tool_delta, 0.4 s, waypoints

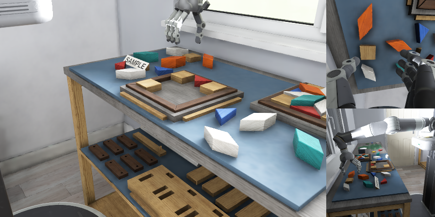R 91 261 1260, -12 99 -8, -82 -15 -55, 108, tips 0 -71 176, 30 61 178, 0 61 178, -30 59 178. Base. Camera 375, 0 42 91, 100 0 0

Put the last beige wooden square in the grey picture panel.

R500488496504500500470t500515500i500485500m500485500r500488500 B500500500
